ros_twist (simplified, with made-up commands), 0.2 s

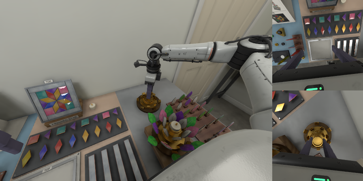R 482 -299 82, 0 0 -100, 71 -71 0, 44. L 350 270 219, 0 0 -100, 0 -100 0, 128. Base. Camera 145 -38 478, 67 -33 -66, -44 -90 0

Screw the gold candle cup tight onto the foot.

right_twist: {linear: {x: 0.000, y: 0.000, z: 0.000}, angular: {x: -0.01, y: 0.01, z: -1.95}}
right_gripper: {position: 0.038}
left_twist: {linear: {x: 0.000, y: 0.000, z: 0.000}, angular: {x: 0.00, y: 0.00, z: 0.00}}
left_gripper: {position: 0.128}
cmd_vel: {linear: {x: 0.000, y: 0.000}, angular: {z: 0.00}}
